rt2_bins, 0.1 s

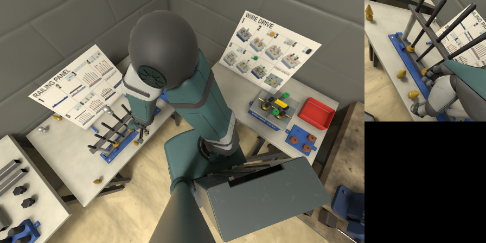R 263 311 111, -11 -15 -98, 58 80 -18, 55, tips 15 12 124, 24 82 125, 7 82 125. Base. Camera -6 158 814, 35 -10 -93, -28 -96 0

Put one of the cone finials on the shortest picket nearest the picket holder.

0 131 129 123 128 128 128 109 128 128 128 128 128 128 128 128 128 128 128 128
